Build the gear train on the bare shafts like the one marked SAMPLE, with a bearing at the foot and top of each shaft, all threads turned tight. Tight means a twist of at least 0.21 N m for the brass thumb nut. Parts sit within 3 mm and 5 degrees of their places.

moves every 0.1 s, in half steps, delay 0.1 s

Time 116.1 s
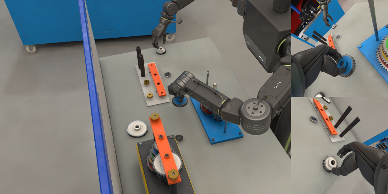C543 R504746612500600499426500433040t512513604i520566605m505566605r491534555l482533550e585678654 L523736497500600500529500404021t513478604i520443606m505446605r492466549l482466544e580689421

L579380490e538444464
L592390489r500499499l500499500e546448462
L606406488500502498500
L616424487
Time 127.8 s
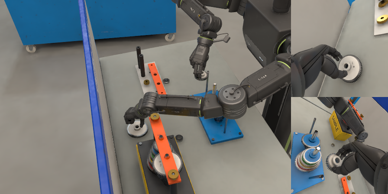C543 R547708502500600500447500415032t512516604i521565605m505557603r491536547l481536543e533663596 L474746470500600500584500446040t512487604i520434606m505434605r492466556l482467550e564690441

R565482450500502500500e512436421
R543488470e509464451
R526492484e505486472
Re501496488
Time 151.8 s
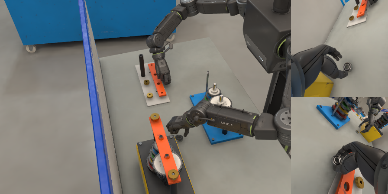C543 R508755547500600500529500404024t513521604i521560605m504557605r492534552l483533547e546695623 L518747455500600500589500454042t512488605i520434605m506433606r492466555l482467550e601686407

R554432445r500500498l500500498e490470497
R567426428500504500500t501513497r500500498e485468488
R574424421t501514497i499491498r500501498l500501498e480466480
R576422419500504500500t501516496i499490498m500494498
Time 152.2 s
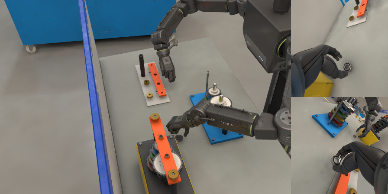C543 R515745539500600500528500404025t512520604i520559605m505557604r492533550l482533545e545690623 L518747455500600500589500454042t512488605i520434605m506433606r492466555l482467550e601686407

R578422419t502519495i499489498m500493498
R578420419498504500500t502520494i498488497m500492498r500501499l500501499
R578420419t502519494
R578420419498504498500
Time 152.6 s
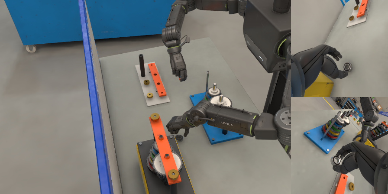C543 R527732526499600501526501403024t512521604i521559606m505557605r492535548l482534543e541685618 L518747455500600500589500454042t512488605i520434605m506433606r492466555l482467550e601686407

R578422417e466456434
R580426417500504498500r500501499e467454424
R581430416500504500500e468456416 L502498500
R583440414e473458409
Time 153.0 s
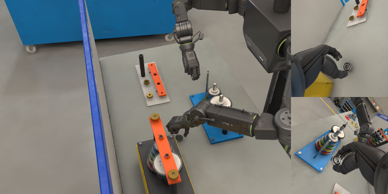C543 R540719512500600500524500403024t512521604i521559606m505557605r492535547l482535543e536678608 L518747455500600500589500454042t512488605i520434605m506433606r492466555l482467550e601686407

R581450416498502500500t502516495i498490497m500493497
R571464429498502500500t501514497m500494498
R555476447t502516495
R535486467498502500500t501513497i498492498m500495498
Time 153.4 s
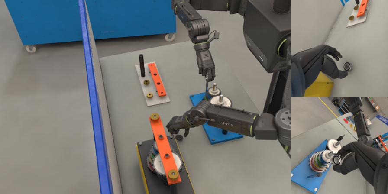C543 R553710498500600501523501403025t512521604i520559605m505556605r492536547l482535543e531671592 L518747455500600500589500454042t512488605i520434605m506433606r492466555l482467550e601686407

R522492482
hold
R506498497
hold
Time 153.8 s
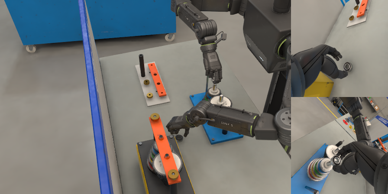C543 R557709493500600500522500402025t512520604i520559605m505556605r492536547l482535543e531670587 L518747455500600500589500454042t512488605i520434605m506433606r492466555l482467550e601686407

hold
hold
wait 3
R501500506
hold
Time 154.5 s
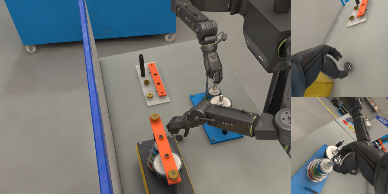C543 R558709492500600500522500402025t512520604i520559605m505556605r492536547l482535543e531670586 L518747455500600500589500454042t512488605i520434605m506433606r492466555l482467550e601686407

hold
hold
hold
R502510502
R502520500
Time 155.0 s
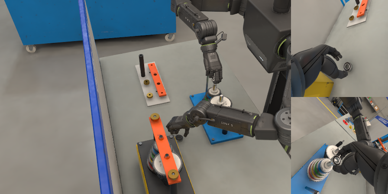C543 R558709493500600500522500402025t512520604i520559605m505556605r492536547l482535543e531670587 L518747455500600500589500454042t512488605i520434605m506433606r492466555l482467550e601686407

R502526500
R502524500
R502522502
R502520502
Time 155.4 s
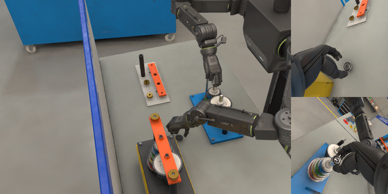C543 R558713493500600500522500402025t512520604i520559605m505556605r492536547l482535543e531672587 L518747455500600500589500454042t512488605i520434605m506433606r492466555l482467550e601686407

hold
R502506502
Rt501515496i499491498
Rt502517496i499490498
Rt502519494i499489497m500494498
Rt502520494m500493498
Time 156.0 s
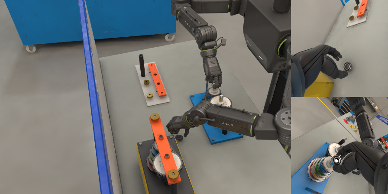C543 R558715492500600500522500402025t512520604i520559605m505556604r492536547l482535543e531674587 L518747455500600500589500454042t512488605i520434605m506433606r492466555l482467550e601686407

Rt501510498i499494499m500496499
R502500502t500499500i499500500m500499500
R502498502t500499500i500501500m500501500
R502494502502500500500t500498500i500502500m500502500
R502490504t500498500i500502500m500503500
R504484502t500498500i500503500m500503500
R504482502502500500500t500497500m500503500
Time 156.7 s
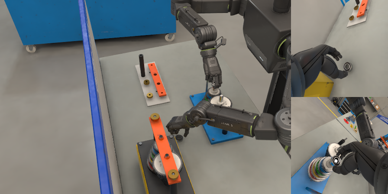C543 R558714493500600501522501402030t512517604i520562605m505559605r492536547l482535543e531673586 L518747455500600500589500454042t512488605i520434605m506433606r492466555l482467550e601686407

R504482502t501498500m500503500r500500502l500500502
R502486502r500499503l500499502
Rm500502500r500498506l500498505
Rl500499503
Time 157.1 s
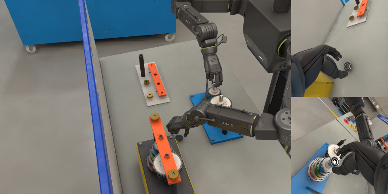C543 R558712493500600501522501402035t512515604i520564605m505562605r492535549l482534544e531671586 L518747455500600500589500454042t512488605i520434605m506433606r492466555l482467550e601686407

Rr500500503
Rr500500502l501500501
Rr500500502l501500503
Rt500503500i500497500m500498500
Rt500505500i500495500m500493500l500500502
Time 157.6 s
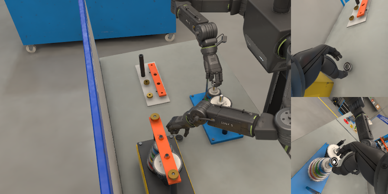C543 R558711493500600501522501402036t512515604i520563605m505563605r492534555l482533549e531671586 L518747455500600500589500454042t512488605i520434605m506433606r492466555l482467550e601686407

Ri500495500m500491500
Rt500504500i500495500m500496500
Rt500503500i500495500m500497500
Rt500503500
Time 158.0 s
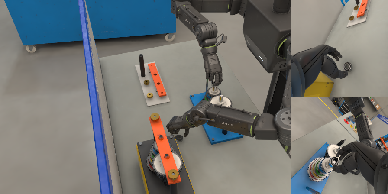C543 R558711493500600501522501402024t512520604i520557605m505556605r492534555l482533550e531671586 L518747455500600500589500454042t512488605i520434605m506433606r492466555l482467550e601686407

Rt500504500
Rt501512497i499494498m500495498l500500499
Rt500501500i500499500m500499500l500499500
Rt501508498i499495499m500496499l500500499
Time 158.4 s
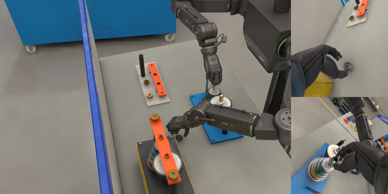C543 R558711493500600501522501402011t513528603i520552604m505552604r492534555l482533550e531671586 L518747455500600500589500454042t512488605i520434605m506433606r492466555l482467550e601686407

Rt502519493i498490497m500491497r500500498l500500498
Rt500497501i500502500m500502501r500500501l500500501
Ri501506502l500500501
R502500502
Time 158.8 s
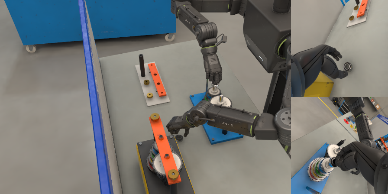C543 R558711493500600501522501402003t513534602i519549604m505550604r492534555l482533549e531671586 L518747455500600500589500454042t512488605i520434605m506433606r492466555l482467550e601686407

hold
R502502502i500501500
R502502502
R502502502
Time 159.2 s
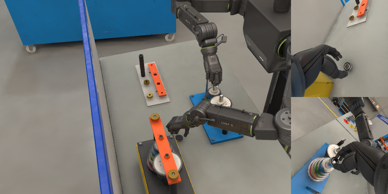C543 R558712492500600501522501402016t513525604i520554606m505554605r492534556l482533550e531671586 L518747455500600500589500454042t512488605i520434605m506433606r492466555l482467550e601686407

R502504502
R502510502
R502518504e500506502
R502528504e500508502
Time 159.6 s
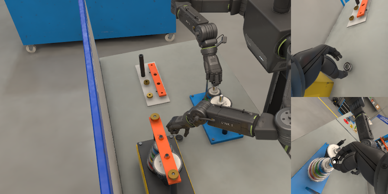C543 R558712492500600501522501402016t513525604i520554605m505554605r492534556l482533550e531672586 L518747455500600500589500454042t512488605i520434605m506433606r492466555l482467550e601686407

R502536504
R502542504
R502542504m500501501
R502542504t500499501
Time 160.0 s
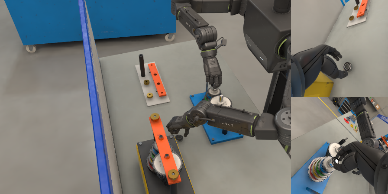C543 R558716492500600501522501402016t512526604i520554605m505554605r492534556l482533550e531673586 L518747455500600500589500454042t512488605i520434605m506433606r492466555l482467550e601686407

R502540504
R502530504t501498501
hold
Ri501501501m501502502
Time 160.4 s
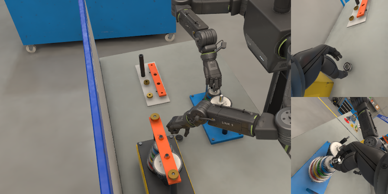C543 R558719492500600500522500402016t512525605i520553605m505553604r492534556l482533550e531675586 L519747455500600500589500454042t512488605i520434605m506433606r492466555l482467550e601686407

hold
Ri501502501m501503502
Rt502500500
R501518506t502494500i501509502m500510502
R501506506t502487500i501516502m500518502
R501494506t502481499i501522501m500523501
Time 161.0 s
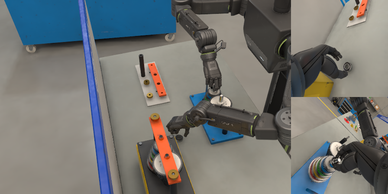C543 R558719492500600500521500402018t513523604i520553604m505554605r492534556l482533550e531675586 L518747455500600500589500454042t512488605i520434605m506433606r492466555l482467550e601686407

R502484502t500487499i500523500m500520500
R495468508t499497500i500512499m500503499
R480454522i499497500m500495500
R455456544500502502500t499503500i500493500m500493500
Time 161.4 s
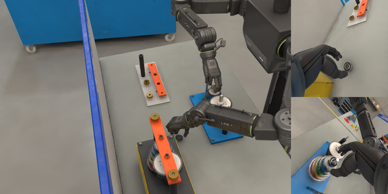C543 R557716493500600501522501402053t513509604i520575605m506573605r492534556l482533550e531674586 L518747455500600500589500454042t512488605i520434605m506433606r492466555l482467550e601686407

R429468565
R412482582500502500500i500497500
R401492589500504500500
R399498590e526512585
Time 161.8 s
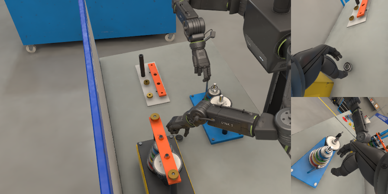C543 R545711503500600501520501402044t513511604i520568605m506568605r492534556l482533550e532673597 L518747455500600500589500454042t512488605i520434605m506433606r492466555l482467550e601686407

R399502590500504500500e527514575
R399506590e525514569
R399510590500504500500e526512561
R399510590e523512549
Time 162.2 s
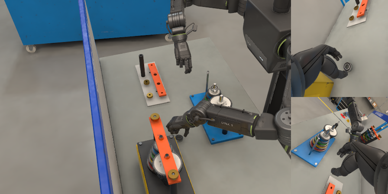C543 R528711518500600501519501402044t513511604i520567605m506568605r492534556l482533550e537675611 L518747455500600500589500454042t512488605i520434605m506433606r492466555l482467550e601686407

R399510590
R399510590500504500500
R399510590
R399510590500504502500
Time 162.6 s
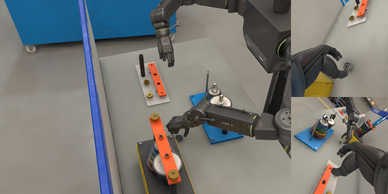C543 R511713533501600500517500401044t513511604i520567605m506568605r492534556l482533550e541677618 L518747455500600500589500454042t512488605i520434605m506433606r492466555l482467550e601686407

R399510589502504502500e504504504
R401510589e496488496
R401510589502504500500e491478487
R408510581e488472479 Le496500502
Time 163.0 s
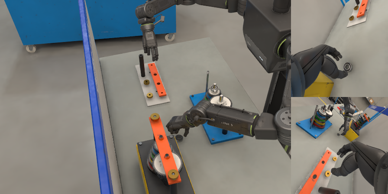C543 R494715548501600500515500401044t513511604i520567605m506568605r492534556l482533550e542678620 L518747455500600500589500454042t512488605i520434605m506433606r492466555l482467550e601686407

R421506571500504502500e484474474
R441504550e486480475
R463502532
R480500518
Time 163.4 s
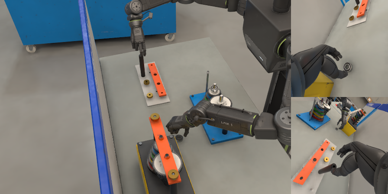C543 R481716559501600499513499401044t513511604i520567605m505568605r492534556l482533550e540674617 L518747455500600500589500454042t512488605i520434605m506433606r492466555l482467550e601685407

hold
hold
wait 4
R504498498
hold
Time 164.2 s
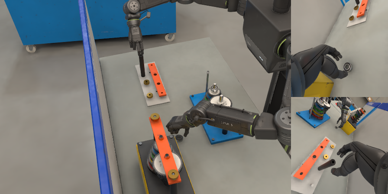C543 R479716560500600500513500401044t513511604i520567605m506568605r492534556l482533550e539674616 L518747455500600500589500454042t512488605i520434605m506433606r492466555l482467550e601685407

hold
R502500498
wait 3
R504502500t500501500i500499500m500498500
R504504502t501515498i499493499m500493498r500500499l500500499
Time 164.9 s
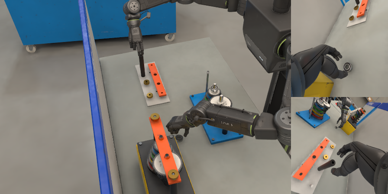C543 R479716560500600500513500401044t513511604i520567605m505568605r492534556l482533550e539674616 L518747455500600500589500454042t512488605i520434605m506433606r492466555l482467550e601685407

R502506502t500502500i500498500m500498500l501500500
R502506500t500510499i500494499m500495499
R502508500t502526491i499485497m499485496r500500498l500500499
R502508500t500497501i500500501m500500501r500500501l500500501
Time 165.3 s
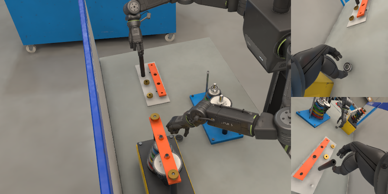C543 R479717560500600500513500401033t513518604i520563605m505563605r492534555l482533550e539674616 L518747455500600500589500454042t512488605i520434605m506433606r492466555l482467550e601685407

R504508500m500505502l500500501
R504506500t499483504l500500501
R504508500i500503500
R502512500
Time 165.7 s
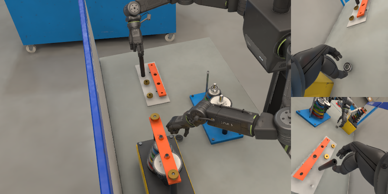C543 R479719560500600500513500401032t513518604i520562606m505562605r492534556l482533550e539675616 L518747455500600500589500454042t512488605i520434605m506433606r492466555l482467550e601685407

R502522500
R502532500
R504530502
R502524502
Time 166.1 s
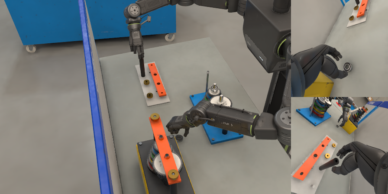C543 R479722560500600500513500401035t513515605i520563605m505563605r492534556l482533550e539677616 L518747455500600500589500454042t512488605i520434605m506433606r492466555l482467550e601685407

hold
hold
hold
hold
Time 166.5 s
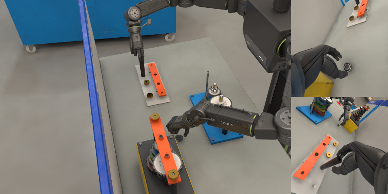C543 R479726560500600500513500401035t513515605i520563605m505563605r492534556l482533550e539678616 L518747455500600500589500454042t512488605i520434605m506433606r492466555l482467550e601685407

R504498498500498500500t500503500i500497500m500497500
Rt500509500i500491500m500491500
Rt500512500i500488500m500488500
Rt500503500i500497500m500498500
Rt501508498i500496498m500497498r500500499l500500499
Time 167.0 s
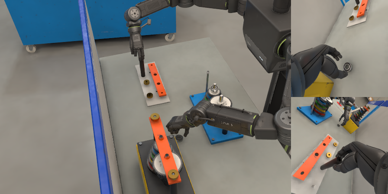C543 R479726560500600500514500401018t513524605i520554606m505554606r492534556l482533550e539678616 L518747455500600500589500454042t512488605i520434605m506433606r492466555l482467550e601685407

Rt501514496i499494498m500494497r500500497l500500498
R502496500t502518494i499491497m500491497l501500498
R502492500t501516495i499491498r500500497l501500498
R502476500l501500498
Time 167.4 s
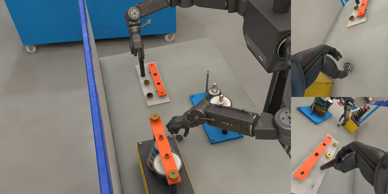C543 R479725560500600500514500401014t513527604i520553605m506554605r492534553l482533548e539678616 L518747455500600500589500454042t512488605i520434605m506433606r492466555l482467550e601685407

R504462500m499492497r500500498l500500498
R515450493r500500498l500500498
R530444485500498500500r499500498l500500498
R558440465e512470521
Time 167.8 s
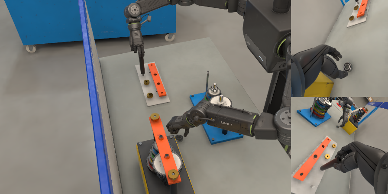C543 R480720559500600500514500401014t513526604i520553605m505553605r492534551l482533546e539676616 L518747455500600500589500454042t512488605i520434605m506433606r492466555l482467550e601685407

R584442448500496500500r500500498l500501498e519470530
R603444438e519470530
R613444431e518474526
R616444429500496498500r500501499l500501499e514472517
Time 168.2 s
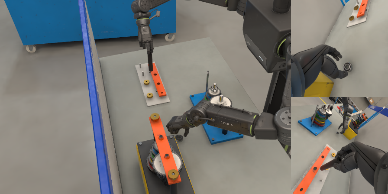C543 R493710551499600500515500401014t513526604i520553605m505553605r492534549l482534544e542671621 L518747455500600500589500454042t512488605i520434605m506433606r492466555l482467550e601685407

R618444429e509472509
R616446429498496498500e504468498
R616444429498496500500
R618444429r499501499
